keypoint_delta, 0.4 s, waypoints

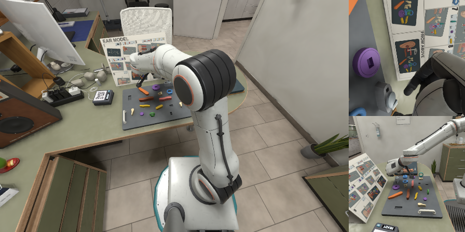R -40 518 675, 71 67 20, -37 12 92, 25, tips 21 34 177, 21 99 178, 9 62 106, -14 57 94, -30 55 85. Camera 602, 0 83 56, 100 0 0

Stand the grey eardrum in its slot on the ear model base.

R502510500497503503500502495t500500500i501499500m500500501r500500499l500500500
